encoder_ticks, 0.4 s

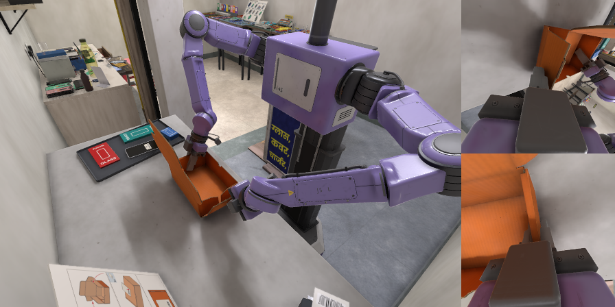R joints 116 20 26 116 -123 -41 128, 488 -161 826, 44 2 -90, 3 -100 -1, 13. L joints 96 60 61 107 -44 -50 40, 475 153 903, 2 -61 -79, 3 -79 61, 0. Torso joints 781. Base. Camera 724 529 1465, -42 -66 -63, -84 54 0
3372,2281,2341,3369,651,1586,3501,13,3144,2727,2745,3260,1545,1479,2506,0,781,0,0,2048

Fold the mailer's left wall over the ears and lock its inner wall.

3370,2276,2341,3367,654,1582,3502,6,3155,2721,2732,3264,1524,1479,2527,40,781,0,0,2048
